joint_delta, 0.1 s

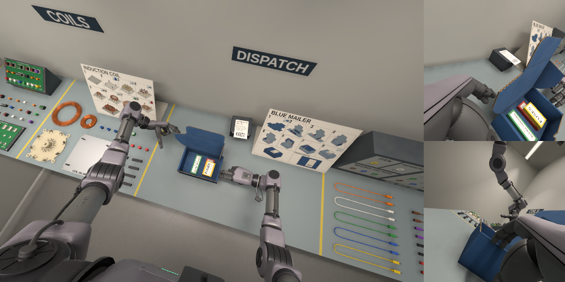R joints 6 -1 66 75 -84 -107, 364 -25 915, 2 62 -79, 1 79 62, 77, tips 15 3 125, 25 94 125, 5 95 125, -11 40 66, -27 38 60. L joints 23 25 56 74 -92 -20, 449 308 1005, -54 -63 -56, -84 47 27, 96, tips 15 12 123, 26 -106 124, 5 -106 126, -11 -40 66, -27 -38 60. Torso joints 701. Base. Camera 214 16 1788, 35 10 -93, 28 -96 0

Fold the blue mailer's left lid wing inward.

R496492503473511509485t500500499i499489501m500488502r500500500l500500500 L438523576551527543500t500500501i500500500m500500500r500500499l500500500 T499 B500500500
